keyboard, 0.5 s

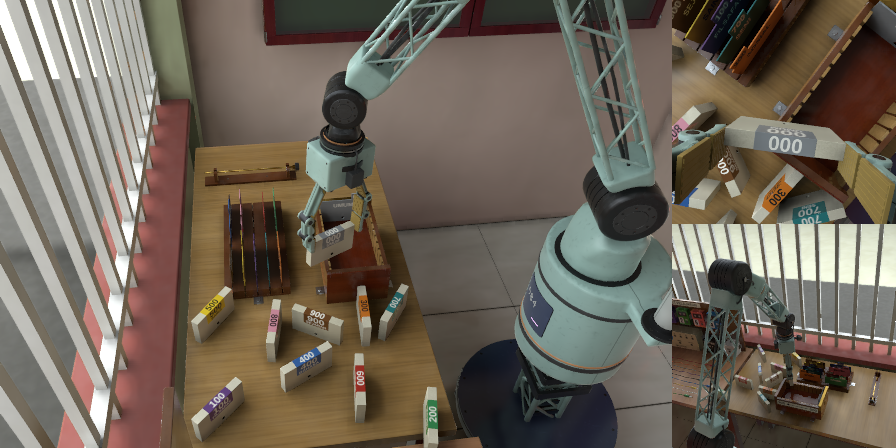R 16 953 971, -5 100 -5, 80 7 59, 120. Base. Camera 1156, 2 69 72, 100 -2 0

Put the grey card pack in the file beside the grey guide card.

> d22 f1 w123 k1 e23 j1 x3
